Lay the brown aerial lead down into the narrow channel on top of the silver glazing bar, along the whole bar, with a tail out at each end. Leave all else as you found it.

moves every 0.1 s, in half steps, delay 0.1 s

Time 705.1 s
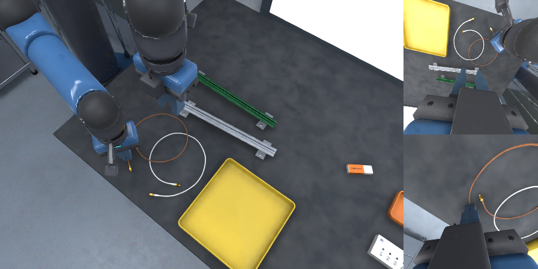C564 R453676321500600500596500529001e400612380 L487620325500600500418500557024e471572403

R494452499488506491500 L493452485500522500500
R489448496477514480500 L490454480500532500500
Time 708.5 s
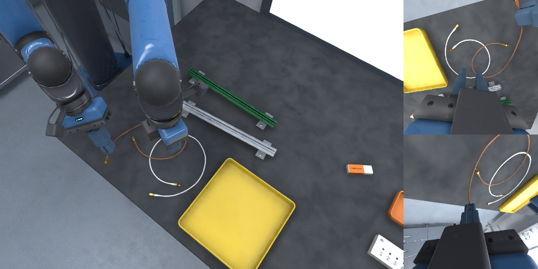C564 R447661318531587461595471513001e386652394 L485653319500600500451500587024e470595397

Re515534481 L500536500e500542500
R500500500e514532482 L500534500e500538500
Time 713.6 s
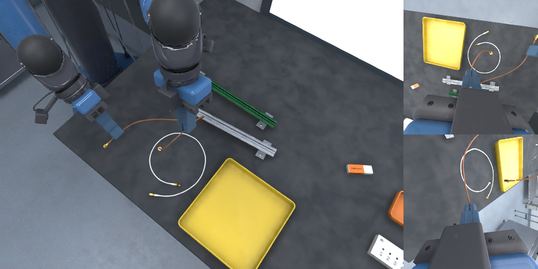C564 R453653327548581468552444436001e393667385 L497629318505596473419520555001e476614399

R540496555545544476500 L581494501490430520500
R541498560545544476500 L586504500487430523500
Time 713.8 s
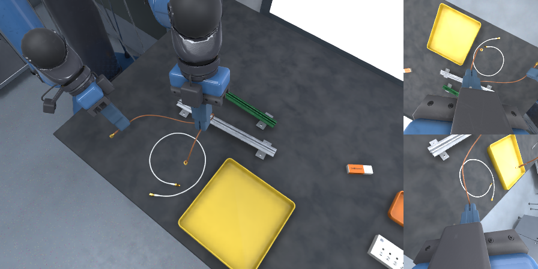C564 R457652332551581472534450420001e394667386 L505627318506596471406514530001e480612400

R541502560544544479500 L588512500483430523500
R541506560547542482500 L588520500480432523500
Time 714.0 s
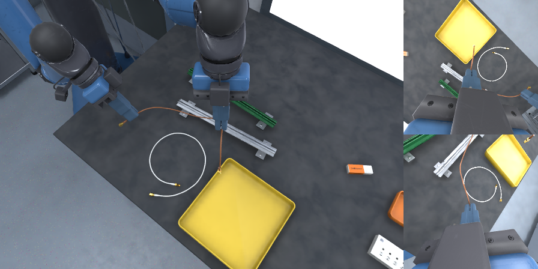C564 R461652337554581476520460411001e394667388 L512627318506595469401509510001e486611401

R542510561548542483500 L589530497477434525500
R542514561549542488500 L589540497475434527500
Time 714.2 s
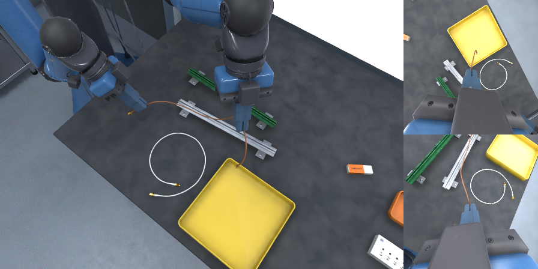C564 R467653346557580482497479402001e395667390 L525630318506593463403497476001e490612404

R539518561547538492500 L587550499475436527500
R534520554540532500500 L579558498478446524500
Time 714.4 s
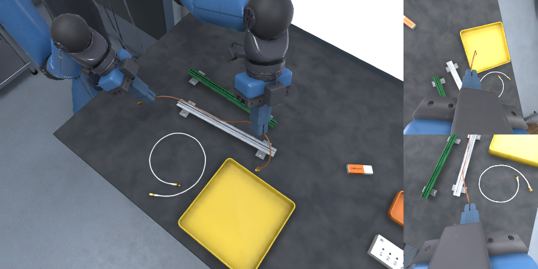C564 R471655353558580487481498402001e395668392 L535634318507589456413484453001e495615407

R528522546534526504500 L572566498481458522500
R520516533521516504500 L557564499488474514500
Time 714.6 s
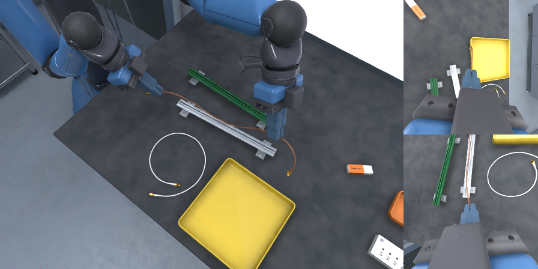C564 R475657359557582492468513406001e396668393 L544641317509586450427471437001e498617410

R511510521511506504500 L544560501495486506500
R506506511505502504500 L530550500
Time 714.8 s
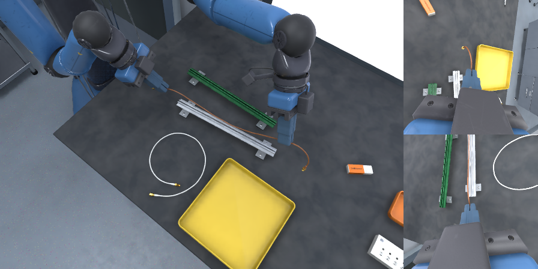C564 R477659362555583495462520410001e397668394 L550647317509585448436465432001e501617412

R502504506 L518538501
L508520501
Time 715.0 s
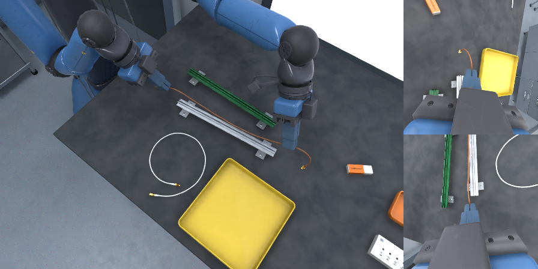C564 R478660364554584497460522411001e398667394 L554654317509584447439463430001e503616413

hold
R500498500
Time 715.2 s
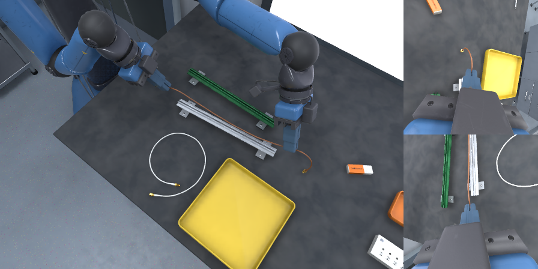C564 R479660365553584497460522411001e398667394 L555657317510584447439463430001e503616413

hold
L499500498
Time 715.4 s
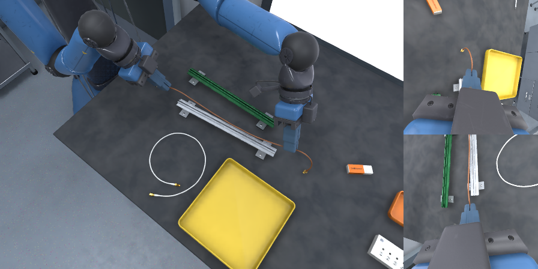C564 R479660365554584497460522411001e398667394 L555657317510584447439463430001e503616413

hold
hold
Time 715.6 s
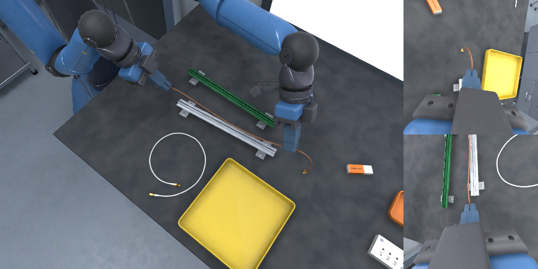C564 R479660365554584497460522411001e398667394 L555657317510584447439463430001e503616413

hold
hold
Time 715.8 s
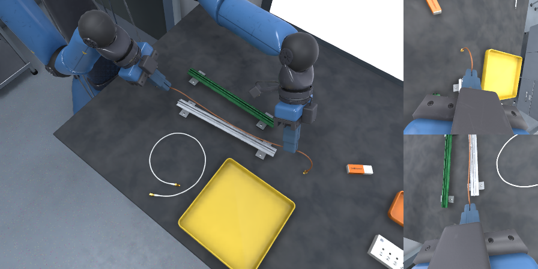C564 R479660365554584497460522411001e398667394 L555657317510584447439463430001e503616413

hold
hold
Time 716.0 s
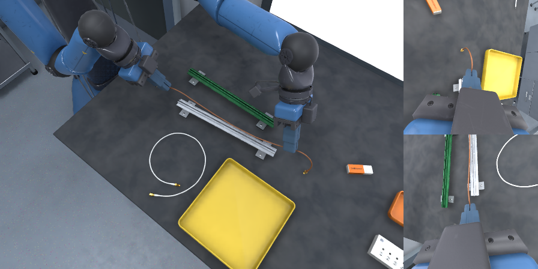C564 R479660365554584497460522411001e398667394 L555657317510584447439463430001e503616413

R498500501
R495500504
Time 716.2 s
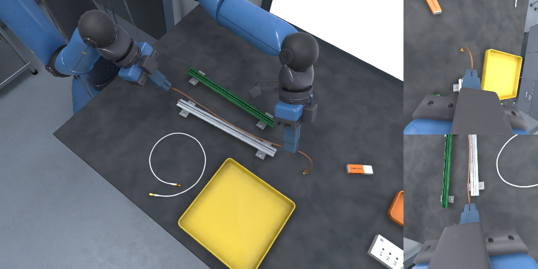C564 R479660365554584497460522411001e398667394 L555657317510584447439463430001e503616413

R492498503
R491498505
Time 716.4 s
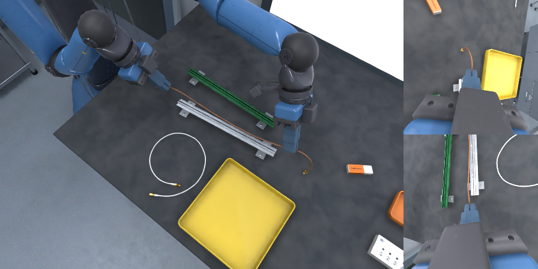C564 R478660365554584497460522411001e398668394 L555657317510584447439463430001e503616413

R491500505501500502500
R494500505
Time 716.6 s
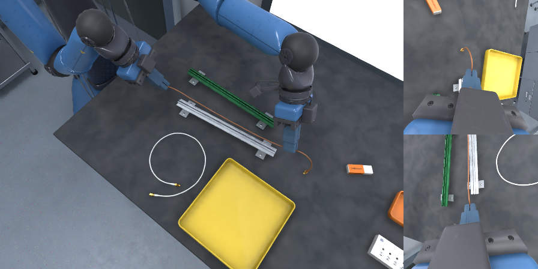C564 R477660365554584497460522411001e397668394 L555657317510584447439463430001e503616413

R494500505
R491500505
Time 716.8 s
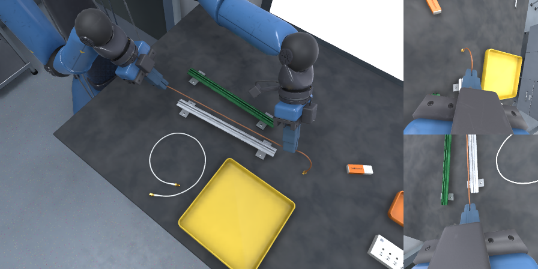C564 R477660366553585497460522411001e397668394 L555657317510584447439463430001e503616413

R491500505
R500500500500500500500 L500498500500500500500
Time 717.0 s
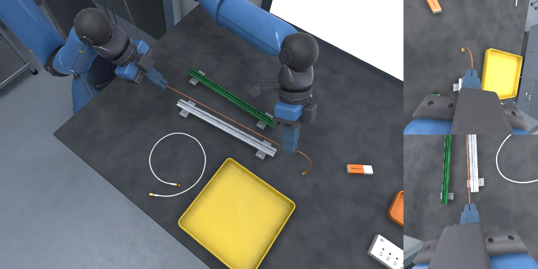C564 R476660366553585497460522411001e396668395 L555657317509584447439463430001e503616413

hold
hold
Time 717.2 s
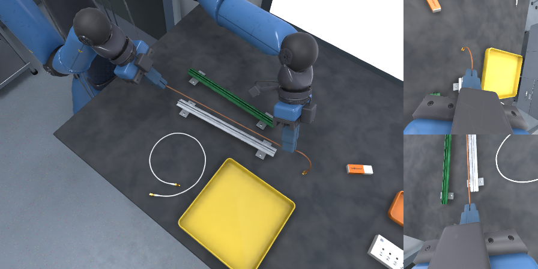C564 R476660366554584497460522411001e396668395 L555657318509585447439463430001e503616413

hold
hold
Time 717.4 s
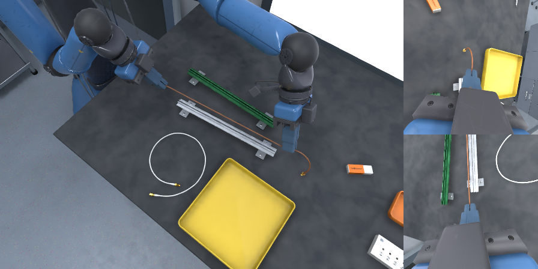C564 R476660366554584497460522411001e396668395 L555657317509585447439463430001e503616413

hold
R498508501502500503500 L500508500
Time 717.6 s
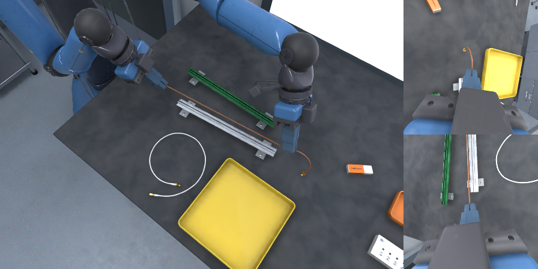C564 R476660366554584497460522411001e396668395 L555657317509585447439463430001e503616413

R498516501505500506500 L500516500
R498522501505500506500 L502522499
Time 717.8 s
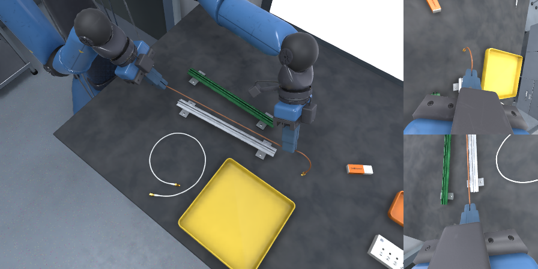C564 R476661366553585498460523411001e396668395 L555658317509584447439463430001e503616413

R498524501505500509500 L502524499
R498524501505500509500 L500522500
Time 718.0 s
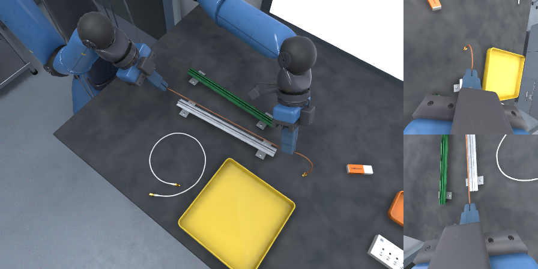C564 R476662366551586499459523412001e396668395 L555660317509584447439463430001e503616413

R498522501506500508500 L501522502
R498520501505500506500 L500518500
